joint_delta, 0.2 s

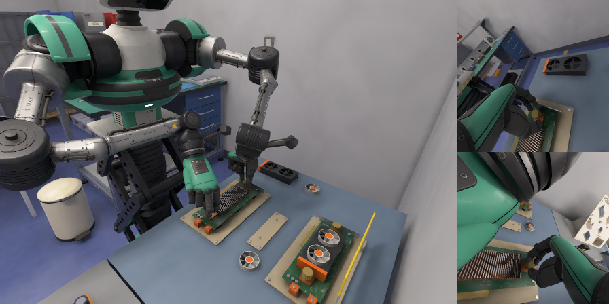R joints 65 36 -90 122 27 -101 108, 403 -74 51, 1 0 -100, 91 -42 1, 7, tips 9 37 123, 26 56 124, 4 62 125, -10 42 57, -22 41 51. L joints 88 15 -107 79 103 -106 -159, 405 85 53, -1 0 -100, 73 -68 -1, 26, tips 15 -26 125, 24 -67 126, 6 -67 125, -10 -40 66, -21 -39 60. Torso joints 317. Base. Camera 753 -405 471, -57 67 -47, 76 66 1

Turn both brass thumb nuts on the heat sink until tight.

R500501505497507502497493t515522491i495490496m501486494r500501499l500500500 L500499500498500500499499t500500500i500500500m500499500r500500499l499500500 B500500500
